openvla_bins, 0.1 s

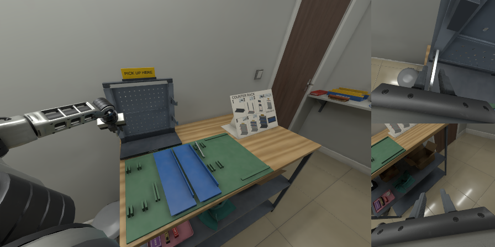R 524 354 172, 13 22 97, 99 9 -15, 35. L -364 33 666, -20 46 86, 93 -19 32, 28. Base. Head 35 30. Camera 517, 0 -87 -50

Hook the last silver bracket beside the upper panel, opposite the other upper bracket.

128 128 128 128 128 128 82 129 119 120 128 128 128 64 128 128 128 128 128
